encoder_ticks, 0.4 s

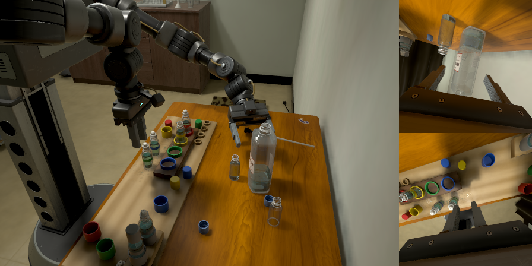R joints 103 23 -112 123 -70 -1 8, 435 -160 145, 4 0 -100, 1 -100 0, 27. L joints 58 11 -62 51 -30 14 43, 728 -35 114, 41 -86 -32, 90 43 0, 90. Torso joints 705. Base. Camera 794 -728 590, -26 79 -55, 95 31 -2
3220,2309,776,3449,1253,2033,2134,27,2711,2174,1339,2633,1709,2203,2541,90,705,0,0,2048

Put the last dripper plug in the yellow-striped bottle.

3239,2493,735,3444,1256,1997,1937,27,2710,2174,1339,2634,1709,2202,2541,90,705,0,0,2048
